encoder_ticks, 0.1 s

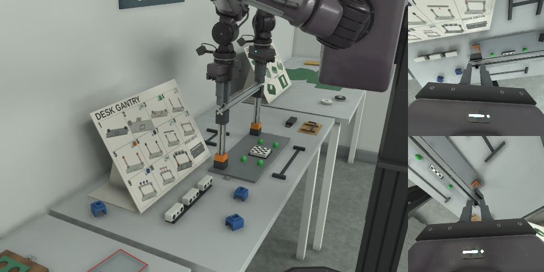R joints 117 55 -122 120 -74 9 98, 411 -239 1017, 0 0 -100, 80 -59 0, 19. L joints 112 30 -113 115 -71 12 160, 411 94 1023, 0 0 -100, -24 -97 0, 19. Torso joints 798. Base. Camera -75 1174 1399, 42 -82 -39, -89 -46 2
3384,2673,657,3415,1203,2146,3169,19,3320,2386,764,3361,1236,2182,3869,19,798,0,0,2048

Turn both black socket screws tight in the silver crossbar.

3408,2664,630,3417,1218,2155,2846,19,3313,2385,766,3358,1235,2178,3897,19,797,0,0,2048
